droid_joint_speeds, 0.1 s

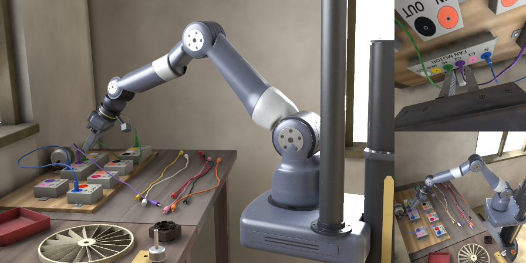R joints 3 53 57 18 38 -30, 758 1 99, 55 15 -82, -26 96 0, 24. Torso joints 428. Base. Camera -314 1203 458, 48 -86 -20, -88 -48 -4

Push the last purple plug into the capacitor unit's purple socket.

[-0.02, -0.21, -0.19, -0.32, 0.94, 0.62, 0.79, 0.000, 0.000, 0.000, 0.00]
